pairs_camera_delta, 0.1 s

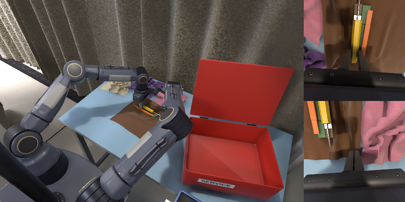R 97 57 1112, -2 53 85, 53 -72 45, 1. L -54 24 1140, 0 69 72, -58 59 -56, 17. Base. Camera 868, 0 -70 -72

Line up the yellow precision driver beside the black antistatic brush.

R: position x=+0 y=+0 z=+0 grip=-1 | L: position x=+0 y=+0 z=+0 grip=+15 | base forward=+0 left=+0 turn_left=+0.0
